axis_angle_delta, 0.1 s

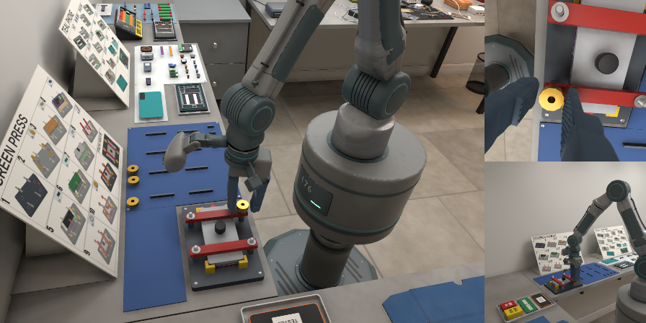R 459 62 61, 3 -1 -100, 89 -45 4, 33. Base. Camera 754 540 657, -41 -65 -64, -87 49 6

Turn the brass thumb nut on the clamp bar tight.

position: 0.2 0.8 0.0; rotation: 0.00 -0.01 1.00 29.5
base: 0.0 0.0 0.0
